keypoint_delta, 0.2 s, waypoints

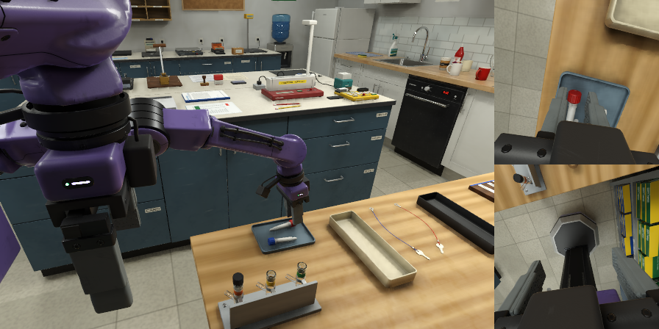R -124 208 210, 0 100 0, 25 0 -97, 94. L 134 502 644, 16 99 6, 35 0 -94, 27. Camera 544, 0 47 88, 100 0 0

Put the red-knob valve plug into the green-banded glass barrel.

R500500500 L503519501498501499498501500
